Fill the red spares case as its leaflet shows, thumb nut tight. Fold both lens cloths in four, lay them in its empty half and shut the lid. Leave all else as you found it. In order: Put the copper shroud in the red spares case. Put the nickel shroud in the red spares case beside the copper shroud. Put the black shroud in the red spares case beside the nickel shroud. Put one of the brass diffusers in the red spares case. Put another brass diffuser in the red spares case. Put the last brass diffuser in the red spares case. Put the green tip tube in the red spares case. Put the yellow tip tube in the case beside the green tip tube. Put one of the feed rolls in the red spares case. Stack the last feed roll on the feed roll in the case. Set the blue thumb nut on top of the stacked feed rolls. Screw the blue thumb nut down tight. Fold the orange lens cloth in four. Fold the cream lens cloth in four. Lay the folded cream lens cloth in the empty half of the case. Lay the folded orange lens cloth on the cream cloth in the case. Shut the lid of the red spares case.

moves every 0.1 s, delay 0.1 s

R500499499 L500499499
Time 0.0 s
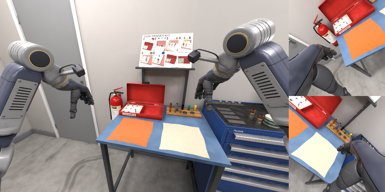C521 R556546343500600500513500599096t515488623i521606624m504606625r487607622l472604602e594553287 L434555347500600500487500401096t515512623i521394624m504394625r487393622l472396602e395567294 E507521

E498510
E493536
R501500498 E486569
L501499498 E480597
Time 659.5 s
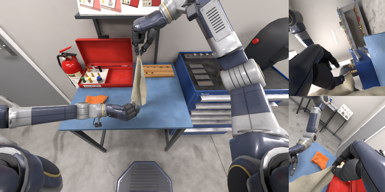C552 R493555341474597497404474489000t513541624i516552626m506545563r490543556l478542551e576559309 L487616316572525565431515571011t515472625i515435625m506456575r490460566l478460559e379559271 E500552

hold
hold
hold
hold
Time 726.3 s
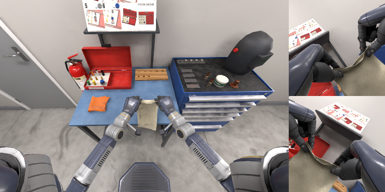C552 R516635340461557572473418551000t515538626i516553626m506544567r490542559l478541554e587624226 L492634340536557574475582449000t515461626i516447626m507456567r490459560l478459554e429631221 E500552

hold
hold
hold
L500500499
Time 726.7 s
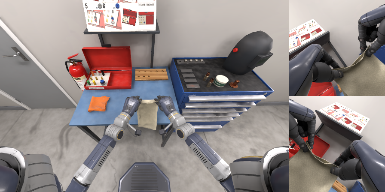C552 R516635341461557572473418551000t515538626i516553626m506544567r490542559l478541554e587624226 L492634340536557574475582449000t515461626i516447626m507456567r490459560l478459554e429631221 E500552

hold
hold
Le493500504
hold
hold
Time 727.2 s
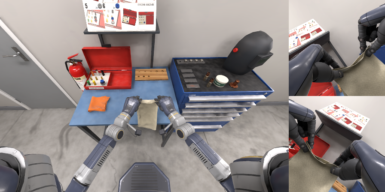C552 R516635341461557572473418551000t515538626i516553626m506544567r490542559l478541554e586624226 L492634340536557574475582449000t515461626i516447626m507456567r490459560l478459554e427630223 E500552

Le493499504
hold
Le491498505
hold
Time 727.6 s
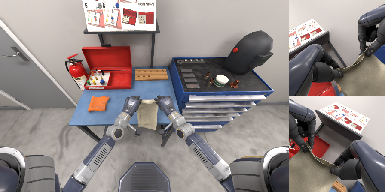C552 R516634341461557572473418551000t515538626i516553626m506544567r490542559l478541554e587624226 L492634340536557574475582449000t515461626i516447626m507456567r490459560l478459554e425630223 E500552

Le489498507
hold
Le486497510
Le482495513
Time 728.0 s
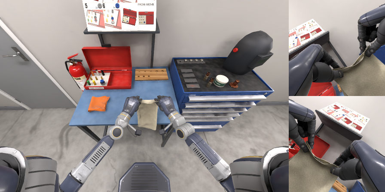C552 R516635341461557572473418551000t515538626i516553626m506544567r490542559l478541554e587624226 L492634340535557574475582448000t515461626i516447626m507456567r490459560l478459554e420629227 E500552

hold
Re496502497
hold
Re493503496
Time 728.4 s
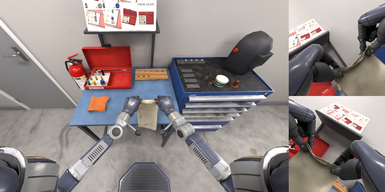C552 R516634341461557572473418551000t515538626i516553626m506544567r490542559l478541554e585625226 L492634340535557574475582448000t515461626i516447626m507456567r490459560l478459554e417628229 E500552

hold
Re492503496 L500499499
hold
Re493502496
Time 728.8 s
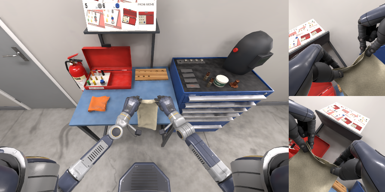C552 R516634341461557572473418551000t515538626i516553626m506544567r490542559l478541554e583626224 L492634340535557574475582448000t515461626i516447626m507456567r490459560l478459554e417628229 E500552

hold
Re493503497
hold
Re492502496
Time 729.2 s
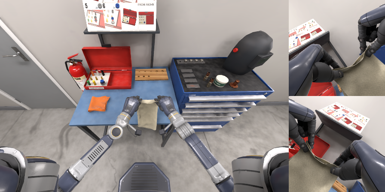C552 R516634341461557572473418551000t515538626i516553626m506544567r490542559l478541554e580627223 L492634340535557574475582448000t515461626i516447626m507456567r490459560l478459554e417628229 E500552

hold
Re492503496
Re491503496
Re490503496
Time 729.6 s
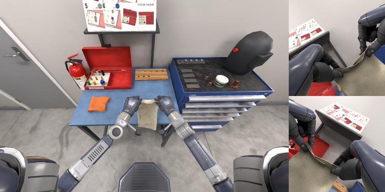C552 R516635341461557572473418551000t515538626i516553626m506544567r490542559l478541554e577628221 L492634340535557574475582448000t515461626i516447626m507456567r490459560l478459554e417628229 E500552

Re490502496
Re489503496
Re488503496
Re487503496
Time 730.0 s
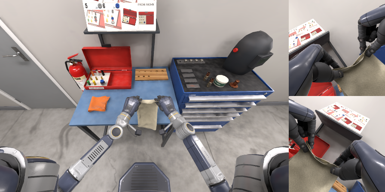C552 R516635341461557572473418551000t515538626i516553626m506544567r490542559l478541554e572629220 L492634340535557574475582448000t515461626i516447626m507456567r490459560l478459554e417628229 E500552

Re485502495
R500500501500500499500e486503499 L500500501500501500500
R500501506499500499500e490504505 L499501506499501500500
R499502510 L499502511
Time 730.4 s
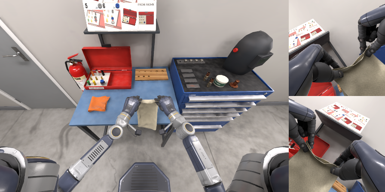C552 R516634341462557572473418551000t515538626i516553626m506544567r490542559l478541554e566630218 L492634340536557574475582449000t515461626i516447626m507456567r490459560l478459554e417628230 E500552

R500502512499500499500 L500502513499500501500
R500502512499500499500 L501502512498500501500
R500502512498500499500 L500501512
R501502512 L500502511499500501500
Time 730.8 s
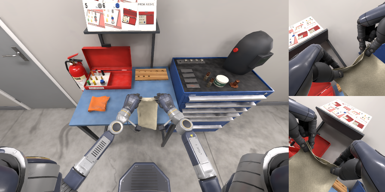C552 R516636346462559571472419552000t515538626i516553626m506544567r490542559l478541554e563632223 L492635346536559572474581447000t515461626i516447626m507456567r490459560l478459554e424631230 E500552

R500502512499500499500 L500503511498500501500e528506499
R500503511499500499500 L498503512e530506499
R500505509 L499504510499500501500e521504503
R500507509499500500500 L500507509
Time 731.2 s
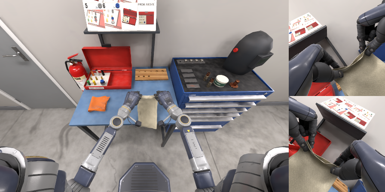C552 R516638352463562570470421554000t515538626i516553626m506544567r490542559l478541554e557634229 L492637352535561571474579445000t515461626i516447626m507456567r490459560l478459554e436634231 E500552

R499508509498500500500 L500508509499499501500
R499507509 L500508509
R500507509499500499500 L499508508499500500500
R500508509 L499508508
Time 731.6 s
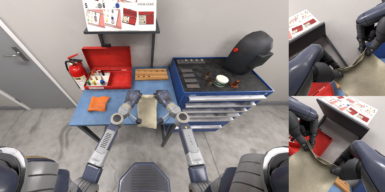C552 R516641356463563568470422555000t515538626i516553626m506544567r490542559l478541554e553634232 L492640356534563570473578444000t515461626i516447626m507456567r490459560l478459554e442634232 E500552

R500508509499501499500 L499508509499500501500
R500506507 L500506507
R500503503 L500503503
hold
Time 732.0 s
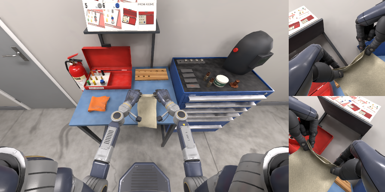C552 R516644360464564568470423557000t515538626i516553626m506544567r490542559l478541554e549634235 L492644360534564569472577443000t515461626i516447626m507456567r490459560l478459554e450634234 E500552

R500499498
hold
hold
hold
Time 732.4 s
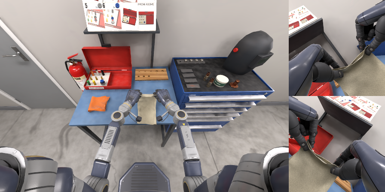C552 R516644360464564568470423557000t515538626i516553626m506544567r490542559l478541554e549634236 L492644360534564569472577443000t515461626i516447626m507456567r490459560l478459554e451634235 E500552

hold
hold
hold
hold
R500495492 L500495492
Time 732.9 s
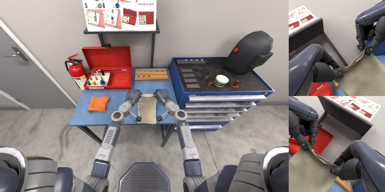C552 R516644360464564568470423557000t515538626i516553626m506544567r490542559l478541554e549634235 L492644360534564569472577443000t515461626i516447626m507456567r490459560l478459554e451634235 E500552

R500490485 L500491485499500500500
R500488482499499499500 L500489482499500501500
R500489483 L500488483
R500489483 L500488484499500500500
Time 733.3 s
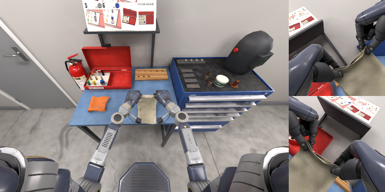C552 R516641355464565567469424557000t515538626i516553626m506544567r490542559l478541554e555634230 L492641354533565569471576442000t515461626i516447626m507456567r490459560l478459554e439634232 E500552

R500489484499500500500 L500489484
R500489484 L500490483499500500500
R500489483 L501489482499500500500
R500489483499500500500 L501489482
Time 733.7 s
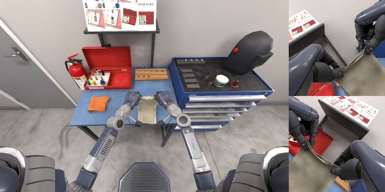C552 R516637349465566566469425558000t515538626i516553626m506544567r490542559l478541554e560633226 L492637348533565568471576441000t515461626i516447626m507456567r490459560l478459554e436633228 E500552

R501489483499500499500e514495490 L501489483499500500500
R501489483499500499500 L501490483498500501500
R500490483499500499500 L501489483
R500490482498500499500 L500489482499500501500
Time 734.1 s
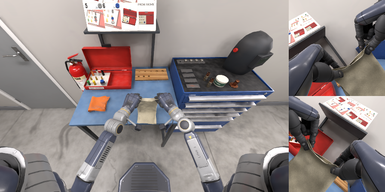C552 R516632342465567565468426559000t515538626i516553626m506544567r490542559l478541554e566631221 L492632341533567567471574440000t515461626i516447626m507456567r490459560l478459554e435632223 E500552

R500489482 L500489482498500501500
R500489482499500499500 L500490482
R500489482498500499500 L500490482499500501500
R500490483 L501490482498500501500
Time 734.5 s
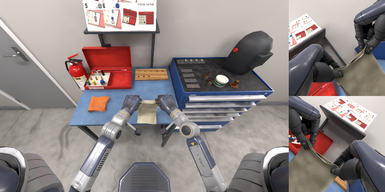C552 R517628334466569564467428561000t515538626i516553626m506544567r490542559l478541554e567629215 L492628334532569565470573438000t515461626i516447626m507456567r490459560l478459554e433631217 E500552

R500490484499500500500 L501490483
R500493489 L500493490
L500497496
hold
